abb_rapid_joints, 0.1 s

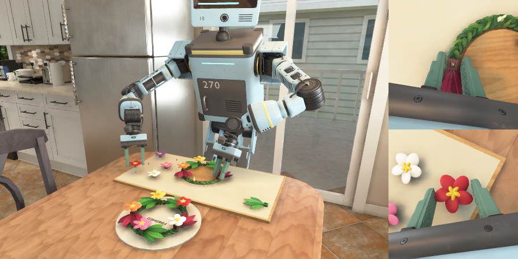R joints 71 42 -66 90 -122 54 6, 583 -200 790, 40 32 -86, 62 -79 0, 52. L joints 94 39 -109 108 -144 55 72, 501 150 772, 46 -14 -88, -31 -95 -1, 24. Torso joints 445. Base. Camera 1418 502 1264, -85 -43 -29, -45 90 -1
T_ROB_R: MoveAbsJ [70.9,42.0,-66.3,89.8,-122.4,53.6,6.2], vmax, fine, tool0;
T_ROB_R: g_MoveTo 52.1;
T_ROB_L: MoveAbsJ [94.1,39.4,-108.7,107.5,-143.8,54.7,72.2], vmax, fine, tool0;
T_ROB_L: g_MoveTo 24.3;
Set_torso [445.2];
Set_base [0.0,0.0,0.0];

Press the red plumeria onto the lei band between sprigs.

T_ROB_R: MoveAbsJ [71.8,42.3,-65.9,96.1,-124.7,57.9,11.8], vmax, fine, tool0;
T_ROB_R: g_MoveTo 42.3;
T_ROB_L: MoveAbsJ [95.0,39.9,-108.2,108.7,-142.8,55.6,71.7], vmax, fine, tool0;
T_ROB_L: g_MoveTo 30.3;
Set_base [-0.1,-0.1,0.0];
